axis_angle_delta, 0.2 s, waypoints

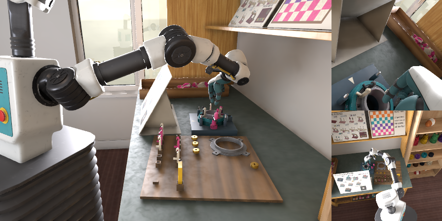R 595 -439 143, 4 2 -100, 64 77 5, 8, tips 15 30 124, 15 63 126, 6 44 75, -10 40 66, -22 39 59. Base. Camera -401 -764 477, 81 47 -34, 50 -87 -2

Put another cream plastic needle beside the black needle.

position: -3.9 1.2 0.0; rotation: 0.00 0.04 1.00 18.1; gripper: 0.8; thumb: 0.0 0.0 0.0; index: 0.0 0.0 0.0; middle: 0.0 -0.1 0.0; ring: 0.0 0.0 0.0; little: 0.0 0.0 0.0
base: 0.0 0.0 0.0
